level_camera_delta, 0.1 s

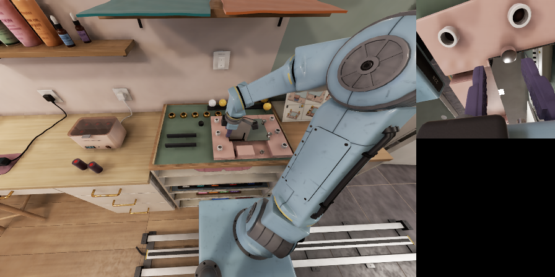R 90 478 405, -11 99 0, 3 1 100, 37. Base. Camera 576, 0 79 62, 100 0 0

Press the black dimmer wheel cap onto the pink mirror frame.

R461500538500504496500 B500500500
